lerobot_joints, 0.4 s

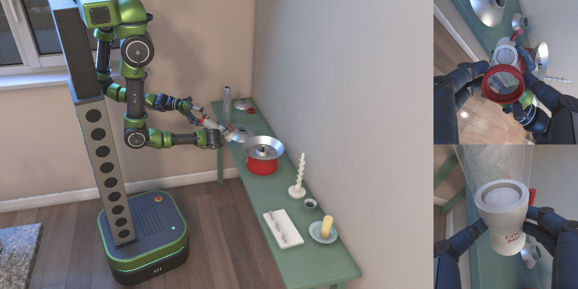R joints 13 -15 97 45 -76 -42, 490 -131 810, 77 59 -23, 46 -28 84, 39, tips 0 -29 145, 12 28 146, -12 27 146. L joints -41 -26 111 151 -11 16, 406 -61 884, 67 -48 -57, 28 -54 79, 41, tips 0 28 145, 12 -29 147, -12 -32 146. Torso joints 633. Base. Camera -201 -1447 1806, 36 73 -58, 89 -45 -1
{"right_j1.pos": 13.0, "right_j2.pos": -14.7, "right_j3.pos": 97.3, "right_j4.pos": 44.7, "right_j5.pos": -76.5, "right_j6.pos": -42.0, "right_grip.pos": 31, "right_thumb_x.pos": 0.0, "right_thumb_y.pos": -28.9, "right_thumb_z.pos": 144.9, "right_index_x.pos": 11.5, "right_index_y.pos": 27.9, "right_index_z.pos": 145.5, "right_middle_x.pos": -11.5, "right_middle_y.pos": 27.1, "right_middle_z.pos": 145.5, "left_j1.pos": -41.0, "left_j2.pos": -26.1, "left_j3.pos": 111.2, "left_j4.pos": 150.9, "left_j5.pos": -10.6, "left_j6.pos": 15.7, "left_grip.pos": 33, "left_thumb_x.pos": 0.0, "left_thumb_y.pos": 28.2, "left_thumb_z.pos": 145.4, "left_index_x.pos": 11.5, "left_index_y.pos": -29.0, "left_index_z.pos": 147.0, "left_middle_x.pos": -11.5, "left_middle_y.pos": -31.6, "left_middle_z.pos": 146.5, "t1.pos": 632.7, "forward.pos": 0.0, "left.pos": 0.0, "turn_left.pos": 0.0}

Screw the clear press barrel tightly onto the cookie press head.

{"right_j1.pos": 13.0, "right_j2.pos": -14.7, "right_j3.pos": 97.4, "right_j4.pos": 44.7, "right_j5.pos": -76.5, "right_j6.pos": -42.0, "right_grip.pos": 19, "right_thumb_x.pos": 0.0, "right_thumb_y.pos": 3.1, "right_thumb_z.pos": 132.4, "right_index_x.pos": 11.5, "right_index_y.pos": 1.2, "right_index_z.pos": 136.3, "right_middle_x.pos": -11.5, "right_middle_y.pos": 2.6, "right_middle_z.pos": 137.0, "left_j1.pos": -36.6, "left_j2.pos": -25.8, "left_j3.pos": 111.9, "left_j4.pos": 104.0, "left_j5.pos": -20.2, "left_j6.pos": 47.7, "left_grip.pos": 19, "left_thumb_x.pos": 0.0, "left_thumb_y.pos": 0.2, "left_thumb_z.pos": 134.4, "left_index_x.pos": 11.5, "left_index_y.pos": -7.0, "left_index_z.pos": 140.0, "left_middle_x.pos": -11.5, "left_middle_y.pos": -6.3, "left_middle_z.pos": 139.5, "t1.pos": 632.8, "forward.pos": 0.0, "left.pos": 0.0, "turn_left.pos": 0.0}
